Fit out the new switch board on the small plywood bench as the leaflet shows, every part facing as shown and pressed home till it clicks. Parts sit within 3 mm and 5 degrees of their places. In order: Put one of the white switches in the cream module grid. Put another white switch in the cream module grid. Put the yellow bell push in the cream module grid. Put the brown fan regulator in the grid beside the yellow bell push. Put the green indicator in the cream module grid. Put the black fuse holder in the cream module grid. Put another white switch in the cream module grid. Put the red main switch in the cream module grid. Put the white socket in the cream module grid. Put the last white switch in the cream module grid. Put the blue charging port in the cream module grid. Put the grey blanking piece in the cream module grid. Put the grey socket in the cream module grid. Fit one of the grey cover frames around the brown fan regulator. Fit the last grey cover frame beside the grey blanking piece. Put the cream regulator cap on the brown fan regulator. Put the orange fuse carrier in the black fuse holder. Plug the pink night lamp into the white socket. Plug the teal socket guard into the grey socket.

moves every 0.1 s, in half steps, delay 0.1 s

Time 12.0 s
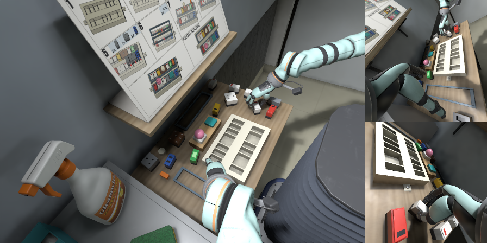C552 R557660381500600500400500495017t513525604i518554605m503555605e652611401 L509625291500600500519500402081t513510603i518411604m503410605e520562198

hold
R502484500
R500466500
R497450495500498500500
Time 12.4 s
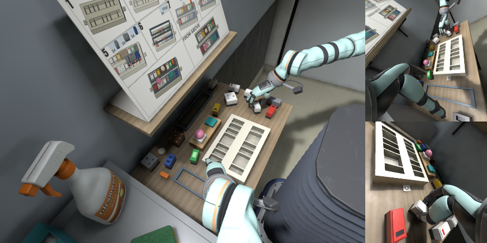C552 R557658381500600500400500495017t513525604i517554605m503555605e652610402 L509625291500600500519500402081t513510603i518411604m503410605e520562198

R491444484500492500500
R470458462502480498500e450498507
R450476440503470496500
R441488429503464494500
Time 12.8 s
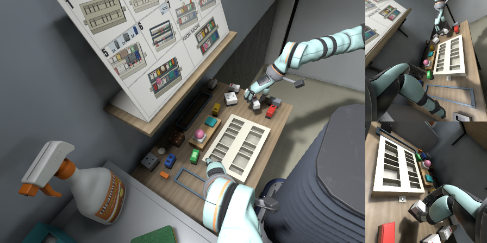C552 R552648376501600501401501484017t513525604i517554605m503555605e646608404 L509625291500600500519500402081t513510603i518411604m503410605e520562198

R440494426505464495500
R442496427505464497500
R444496427505462497500
R442496427504462499500
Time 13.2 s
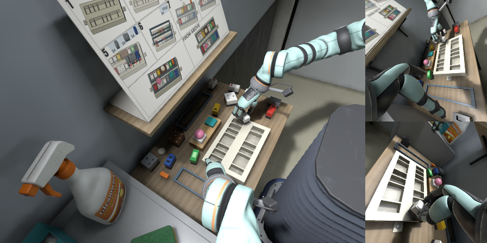C552 R539648360504600506410506458017t513525604i517554605m503555605e625609402 L508626291500600500519500402081t513510603i518411604m503410605e520562198

R442496427506464499500
R442496427507464497500
R443496429507464497500e416486449
R449496434506468499500e428486447
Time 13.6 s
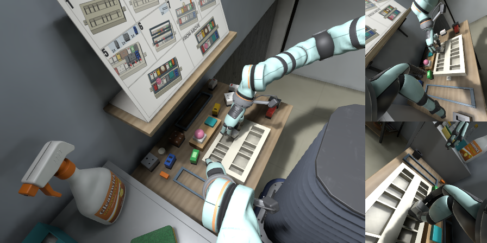C552 R525648344504599512425511434017t513525604i517554605m503555605e604606394 L509625291500600500519500402081t513510603i518411604m503410605e520562197

R455496441506472501500
R465494455504478501500
R476496465502482500500t501518494
R486496477502488502500
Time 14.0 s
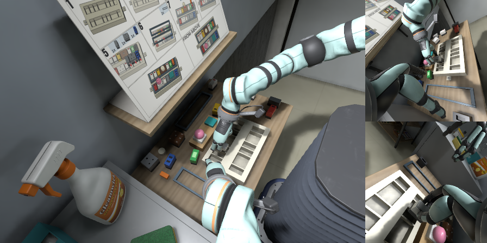C552 R516648332502599517440515421017t513525604i517554605m503555605e590602383 L509626290500600500519500402081t513510603i518411604m503410605e520562198

R492496488502494502500
R498502498
R502506500
hold
